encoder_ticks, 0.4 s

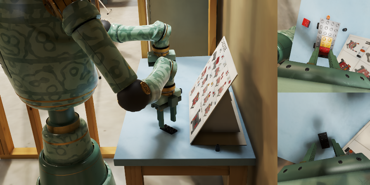R joints 24 31 -53 100 68 -106 -24, 356 -177 779, 0 0 -100, 96 30 0, 51. L joints 45 4 -61 79 77 -127 -8, 439 24 861, 4 12 -99, 94 -35 0, 31. Torso joints 400. Base. Camera -141 -1210 1440, 32 85 -42, 92 -39 -8
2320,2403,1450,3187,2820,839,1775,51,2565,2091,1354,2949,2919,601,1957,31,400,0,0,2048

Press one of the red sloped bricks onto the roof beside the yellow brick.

2321,2402,1450,3183,2821,839,1773,51,2559,2089,1349,2929,2892,635,1931,0,399,0,0,2048
